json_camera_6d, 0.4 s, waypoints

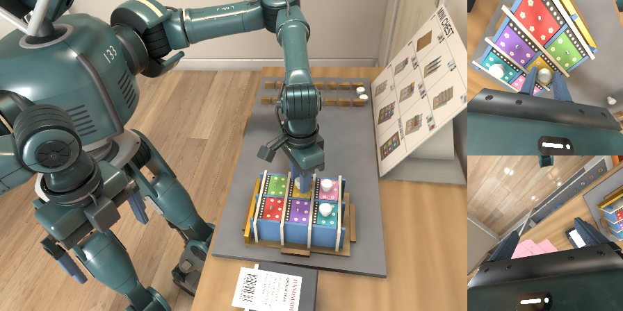R -183 132 551, 11 73 68, 60 -60 54, 110. L 145 56 803, 12 72 68, -35 -61 71, 31. Base. Camera 706, -11 -73 -68
{"right": {"position": [-0.183, 0.132, 0.551], "rotation": [-0.793, -0.345, 0.502, 0.598, -0.596, 0.536], "gripper": 0.110}, "left": {"position": [0.145, 0.056, 0.803], "rotation": [-0.930, 0.321, -0.177, -0.346, -0.611, 0.712], "gripper": 0.031}, "base": [0.000, 0.000, 0.000]}

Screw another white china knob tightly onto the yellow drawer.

{"right": {"position": [-0.182, 0.132, 0.551], "rotation": [-0.793, -0.345, 0.502, 0.598, -0.596, 0.536], "gripper": 0.110}, "left": {"position": [0.145, 0.056, 0.803], "rotation": [-0.251, 0.681, -0.688, -0.961, -0.090, 0.262], "gripper": 0.031}, "base": [0.000, 0.000, 0.000]}
